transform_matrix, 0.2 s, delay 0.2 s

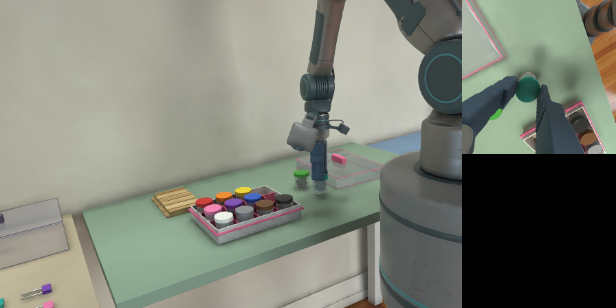R 462 -26 71, -7 10 -99, -60 79 12, 39. Base. Camera -383 721 482, 84 -47 -28, -51 -85 -10
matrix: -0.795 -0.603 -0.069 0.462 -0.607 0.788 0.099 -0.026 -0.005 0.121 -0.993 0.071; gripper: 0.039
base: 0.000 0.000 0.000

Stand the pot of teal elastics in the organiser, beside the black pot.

matrix: -0.795 -0.603 -0.069 0.465 -0.607 0.789 0.099 -0.006 -0.006 0.120 -0.993 0.126; gripper: 0.033
